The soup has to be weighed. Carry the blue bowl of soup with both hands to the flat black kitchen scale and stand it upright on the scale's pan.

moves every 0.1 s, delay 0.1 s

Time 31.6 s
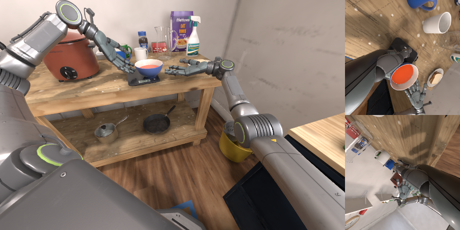C542 R507540415426436518440576524041t581605603i539658629m507670634r474660629l446630616e569571313 L450539414597519518524407473028t582395603i537355636m507345644r476354638l448377619e364541332

hold
hold
hold
hold
hold
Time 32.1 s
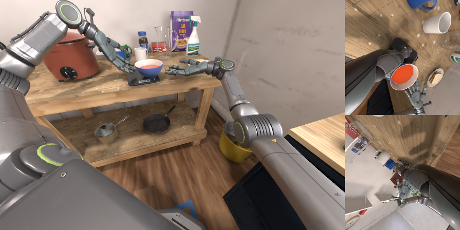C542 R507540415426436518440576524041t581605603i539658629m507670634r474660629l446630616e569571313 L450539414597519518524407473028t582395603i537355636m507345644r476354638l448377619e364541332

hold
hold
hold
hold
hold
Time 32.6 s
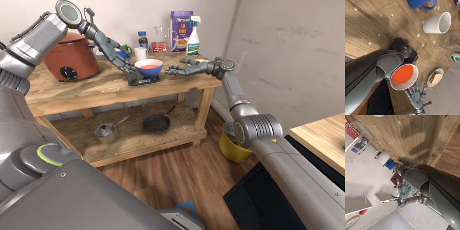C542 R507540415426436518440576524041t581605603i539658629m507670634r474660629l446630616e569571313 L450539414597519518524407473028t582395603i537355636m507345644r476354638l448377619e364541332

hold
hold
hold
hold
hold
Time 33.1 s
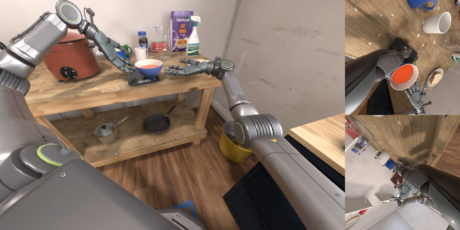C542 R507540415426436518440576524041t581605603i539658629m507670634r474660629l446630616e569571313 L450539414597519518524407473028t582395603i537355636m507345644r476354638l448377619e364541332

hold
hold
hold
hold
hold
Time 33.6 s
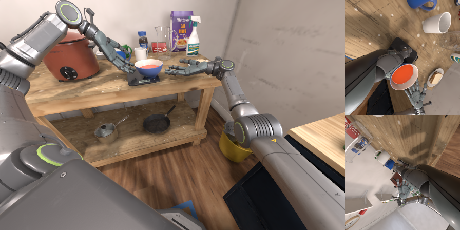C542 R507540415426436518440576524041t581605603i539658629m507670634r474660629l446630616e569571313 L450539414597519518524407473028t582395603i537355636m507345644r476354638l448377619e364541332

hold
hold
hold
hold
hold
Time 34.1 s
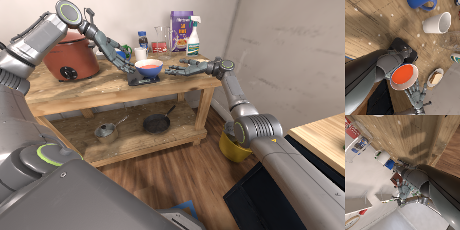C542 R507540415426436518440576524041t581605603i539658629m507670634r474660629l446630616e569571313 L450539414597519518524407473028t582395603i537355636m507345644r476354638l448377619e364541332

hold
hold
hold
R504494497500501497500 L495494506502500503500
R506488498500502494500 L491487515505501505500
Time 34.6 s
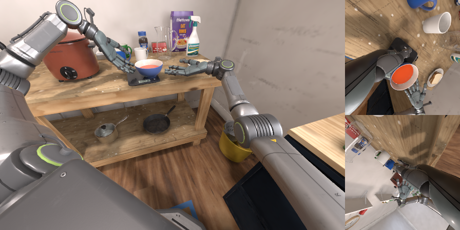C542 R507540415426436518440576524041t581605603i539658629m507670634r474660629l446630616e569571313 L450539414597519518524407473028t582395603i537355636m507345644r476354638l448377619e364541332

R507481499499503491500 L491480525508503507500
R505478500499503489500 L496475531510504508500
R503475500498503488500 L501473534511505508500
R502473500498504487500 L510470534511505508500
R502470501499505487500 L519469534511505508500
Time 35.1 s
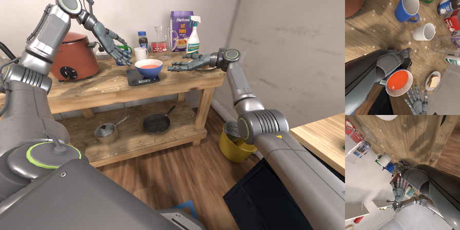C542 R509534416419446522451583525041t581605603i539658629m507670634r474660629l446630616e571566314 L447531424595527516531413462028t582395603i537355636m507345644r476354638l448377619e375547345

R506466501500506486500 L529467534510505508500
R515463501502506485500 L538466534510505508500
R525461500504507484500 L545465534510504509500
R537462500506507485500 L551465533510503511500
R545465498508506486500 L555467532510501513500
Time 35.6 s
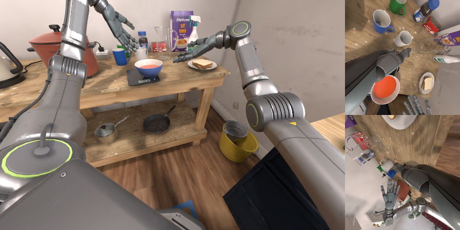C542 R513521417411464528472591529041t581605603i539658629m507670634r474660629l446630616e574551315 L457519439592537512537423448028t582395603i537355636m507345644r476354638l448377619e403543364

R551468497510506487500 L558470529509500516500
R553472496511505488500 L561475525508498518500
R554474495511505489500 L564480520507496521500
R554475494511505489500 L566486513506494522500
R555475494511505489500 L567492506506493523500
